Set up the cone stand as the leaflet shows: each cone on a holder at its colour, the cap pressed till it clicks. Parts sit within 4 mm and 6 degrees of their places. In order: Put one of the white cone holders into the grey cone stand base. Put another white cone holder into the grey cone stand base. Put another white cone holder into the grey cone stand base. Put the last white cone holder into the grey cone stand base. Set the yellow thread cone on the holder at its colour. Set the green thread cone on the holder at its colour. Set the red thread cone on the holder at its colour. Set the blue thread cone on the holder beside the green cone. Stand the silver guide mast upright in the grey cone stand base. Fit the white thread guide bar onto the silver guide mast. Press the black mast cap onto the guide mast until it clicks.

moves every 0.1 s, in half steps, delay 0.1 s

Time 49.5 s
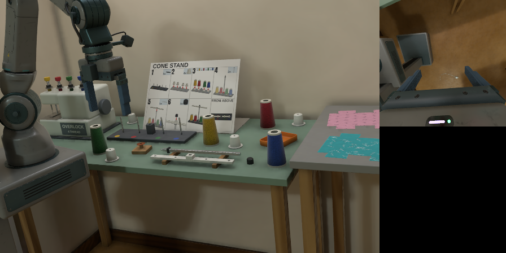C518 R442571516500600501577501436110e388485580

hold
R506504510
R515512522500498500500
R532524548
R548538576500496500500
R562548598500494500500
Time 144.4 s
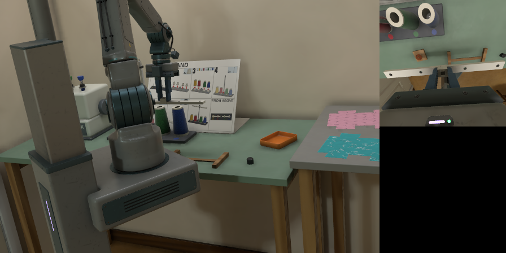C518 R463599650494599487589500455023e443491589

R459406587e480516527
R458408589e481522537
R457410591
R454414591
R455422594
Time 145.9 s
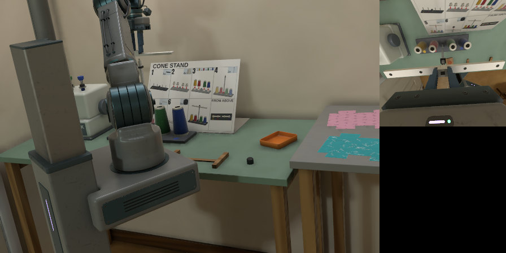C518 R441563696494599487589500455023e438513616

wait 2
R502502501
R502506501
R503510499
R503510499
R503510499
R502510501500502500500
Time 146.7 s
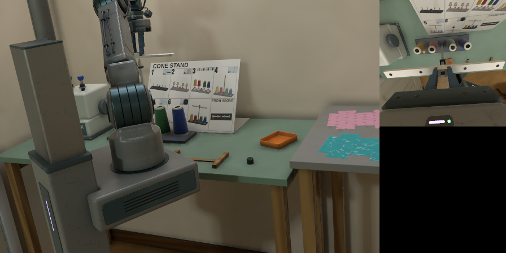C518 R441565696494599487589500455023e438513616

R502512501
R501510498
R501512498
R500508500
R500508500
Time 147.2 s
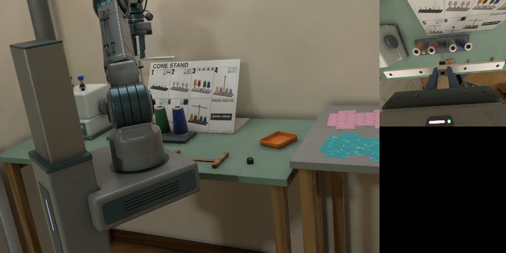C518 R442568696494599487589500454023e438513616

hold
hold
hold
R500508500
R500516500
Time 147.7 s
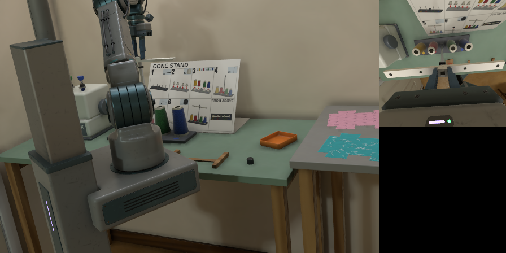C518 R442568696494599487589500454023e438513616

R500520500
R501518498500500500521
R501510498
hold
hold
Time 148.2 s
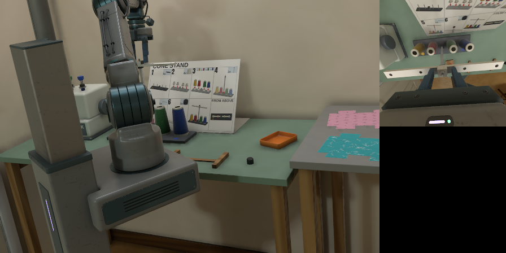C518 R442572696494599487589500454044e437513616

R500500500
hold
hold
hold
hold
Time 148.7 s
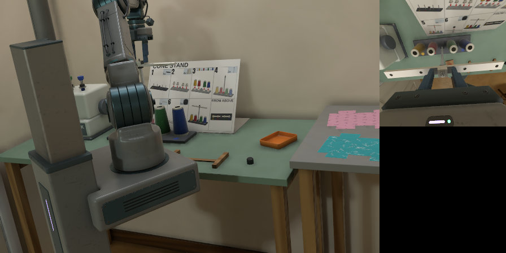C518 R442572696494599487589500454044e437513616

R500482500
R505464496
R526450471
R550452446503500499500e508446447
R570478423
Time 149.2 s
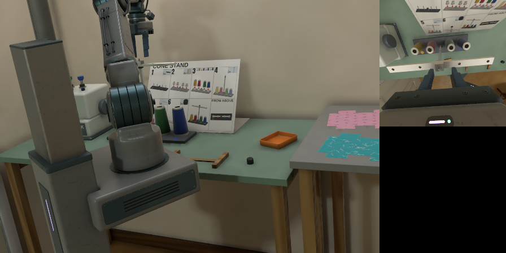C518 R445566693494599487589500455044e438511614

R576514412503500499500
R580544410501500498500
R579556411504500498500
R576564417
R575570418504500498500
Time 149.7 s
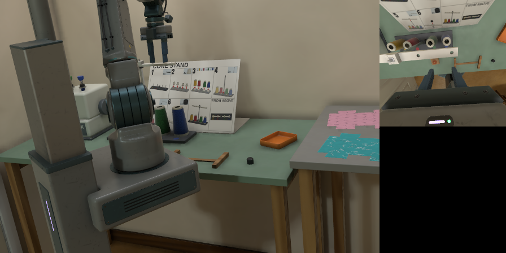C518 R464573671495599491589501454044e443495596

R574572420
R572572419e516486472
R572572419502500497500e516490479
R572572419e519492483
R572572419504500498500e526494492
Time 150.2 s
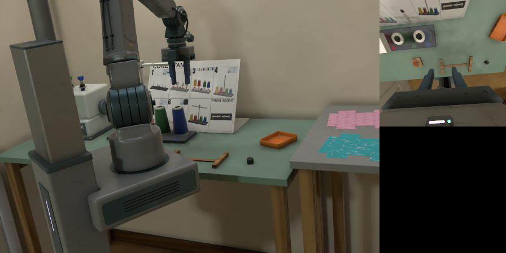C518 R482591651496600493589500455044e448490587

R574574420e528500500
R571574421504500498500
R572572419
R572572419504500498500
R572572419
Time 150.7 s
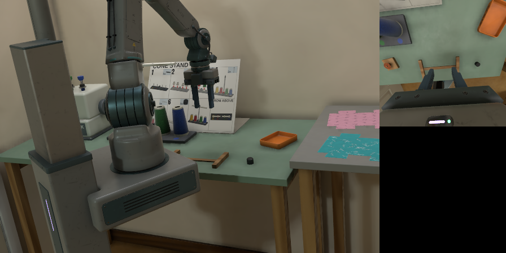C518 R500610630497600496589501455044e456490587

R572572419
R573572417502500497500
R573572417504500498500
R572568419504500498500e586530508
R566558425
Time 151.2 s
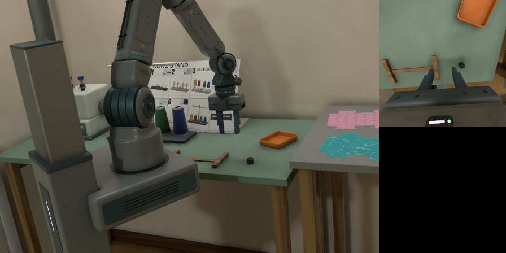C518 R518628610499600498589501455044e472496591

R556548438501500498500
R540534454
R526522471501500498500
R511508488
hold
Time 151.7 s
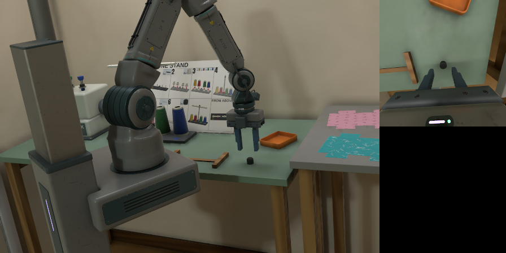C518 R529638597500600500589500455044e489501590

hold
R500500500
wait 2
R500514500
R500530500
R502544501
R501546503
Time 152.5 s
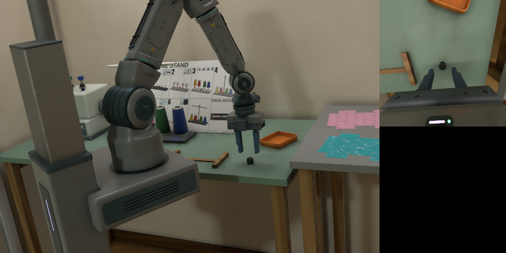C518 R529641597500600499589500455044e492503590

R499536502
R500522500
hold
hold
hold
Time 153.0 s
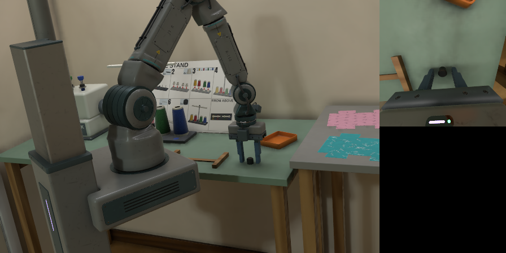C518 R529648598500600500589500455044e498508592

R500500500500500500465
hold
hold
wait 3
R490490510
R478476522
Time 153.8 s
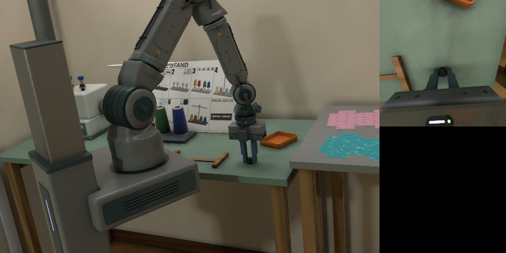C518 R529648598500600500589500455021e498508592

R461456544
R446438561
R435426573
R431422576e390460503
R433424577e397464494
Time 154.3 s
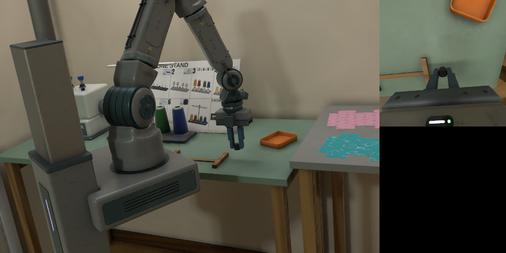C518 R519637609500600500589500455021e480500595

R433424577502500501500e409468485
R432424578
R432422578
R430424577
R430424577
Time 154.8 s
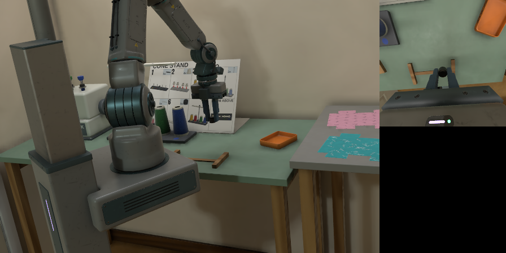C518 R502617629500600500589500455021e458492591

R430424577
R430424577
R430424577
R432424578
R430426577
